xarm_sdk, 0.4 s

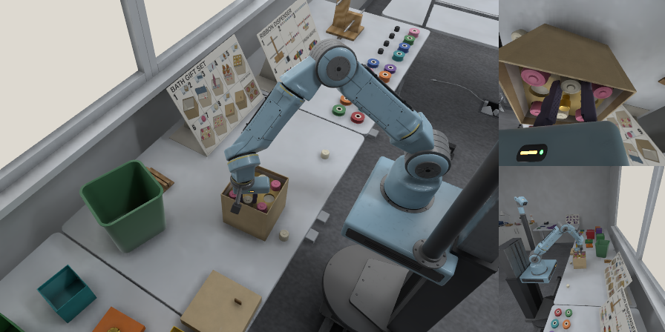R 473 322 147, 0 0 -100, 83 56 0, 30. Base. Camera 101 884 1093, 34 -55 -76, -85 -53 1
arm.set_servo_cartesian([473.2, 322.1, 147.1, 179.9, 0.3, 124.2])
arm.set_gripper_position(354)
base.move(0.0, 0.0, 0.0)

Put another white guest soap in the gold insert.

arm.set_servo_cartesian([473.1, 321.9, 144.2, 179.9, 0.3, 124.2])
arm.set_gripper_position(533)
base.move(0.0, -0.1, 0.0)
